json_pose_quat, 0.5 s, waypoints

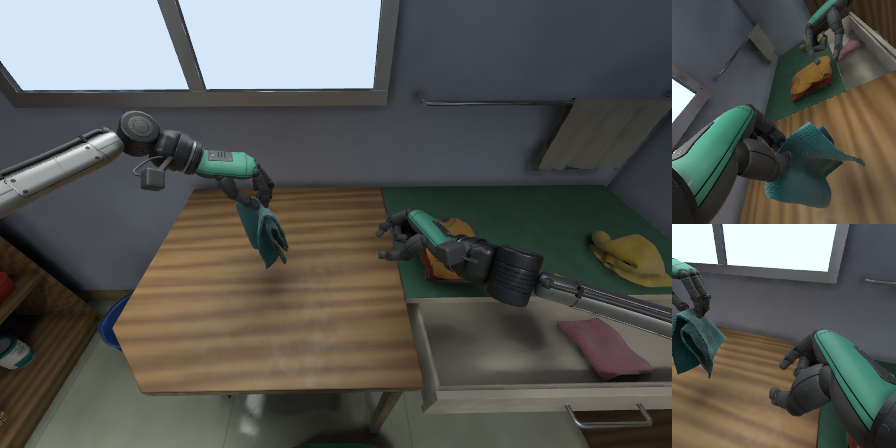R 453 -91 985, 24 63 -74, 94 4 34, 16, tips 15 25 124, 15 68 125, 7 44 74, -10 40 66, -21 39 60. L 529 160 1017, 7 -21 -97, -31 92 -22, 2, tips 14 -43 122, 16 -60 126, 3 -59 126, -13 -53 122, -28 -53 109. Base. Head 0 41. Camera 109 0 1375, 71 0 -70, 0 -100 0
{"right": {"position": [0.453, -0.091, 0.985], "rotation": [0.119, -0.602, -0.711, -0.344], "gripper": 0.016, "thumb": [0.015, 0.025, 0.124], "index": [0.015, 0.068, 0.125], "middle": [0.007, 0.044, 0.074], "ring": [-0.010, 0.040, 0.066], "little": [-0.021, 0.039, 0.060]}, "left": {"position": [0.529, 0.160, 1.017], "rotation": [0.017, -0.162, 0.981, -0.111], "gripper": 0.002, "thumb": [0.014, -0.043, 0.122], "index": [0.016, -0.060, 0.126], "middle": [0.003, -0.059, 0.126], "ring": [-0.013, -0.053, 0.122], "little": [-0.028, -0.053, 0.109]}, "base": [0.000, 0.000, 0.000], "head": [-0.001, 0.720]}

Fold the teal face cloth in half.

{"right": {"position": [0.452, -0.071, 0.987], "rotation": [0.169, -0.666, -0.601, -0.409], "thumb": [0.015, 0.024, 0.124], "little": [-0.021, 0.040, 0.059]}, "left": {"position": [0.548, 0.127, 1.049], "rotation": [0.021, -0.195, 0.976, -0.096], "gripper": 0.000, "thumb": [0.020, -0.071, 0.106], "index": [0.020, -0.037, 0.116], "middle": [0.004, -0.048, 0.120], "ring": [-0.013, -0.052, 0.121], "little": [-0.028, -0.054, 0.109]}, "head": [-0.002, 0.720]}
